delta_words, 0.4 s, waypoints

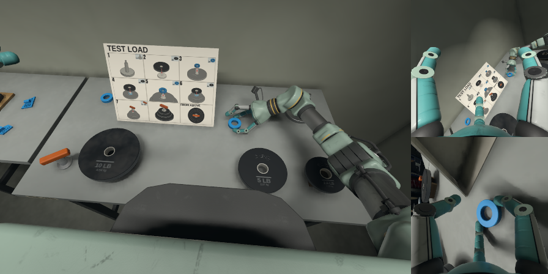R 122 596 483, -79 60 9, 60 80 -7, 67, tips 0 -47 146, 34 19 149, -34 19 149. L -275 97 232, 72 7 69, 69 1 -72, 142, tips 0 82 147, 71 -41 147, -71 -41 147. Base. Head 5 56. Camera 625, 0 83 56, 100 0 0

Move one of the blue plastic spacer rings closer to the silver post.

R up 1 away 1 tipaway 0 open 4t500497500i502501500m498501500 L away 1 tipaway 0 B500500500 E500500
